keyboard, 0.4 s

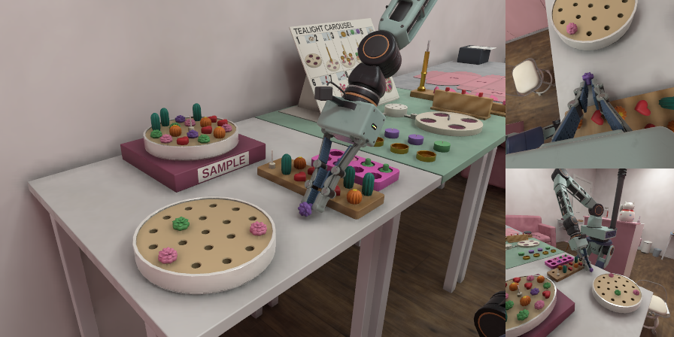R 107 346 630, -42 82 -39, -67 1 74, 11. Camera 377, -1 41 91, 100 2 0

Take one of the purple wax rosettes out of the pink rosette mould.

> f5 x3
